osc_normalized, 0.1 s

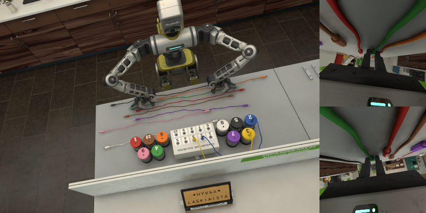R 287 -385 15, -1 -79 -61, 100 -1 0, 16. L 291 359 15, 0 79 -61, -100 0 1, 13. Base. Camera 1112 -72 1351, -50 -7 -86, 14 98 -17

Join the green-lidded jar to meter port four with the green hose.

[0.000, 0.000, 0.000, 0.000, 0.000, 0.000, 0.99, 0.000, 0.000, 0.000, 0.000, 0.000, 0.000, 0.99, 0.000, 0.000, 0.000]
